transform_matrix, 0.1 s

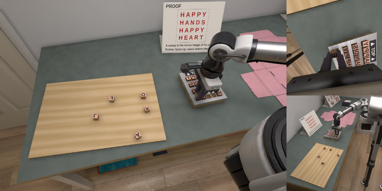R 554 -93 84, 0 1 -100, 100 -9 0, 19. Base. Camera 244 208 612, 55 -13 -83, -24 -97 0
matrix: 0.089 0.996 -0.003 0.554 0.996 -0.089 0.010 -0.093 0.009 -0.004 -1.000 0.084; gripper: 0.019
base: 0.000 0.000 0.000

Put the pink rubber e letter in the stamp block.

matrix: 0.028 1.000 -0.004 0.557 1.000 -0.028 0.009 -0.147 0.009 -0.004 -1.000 0.082; gripper: 0.000
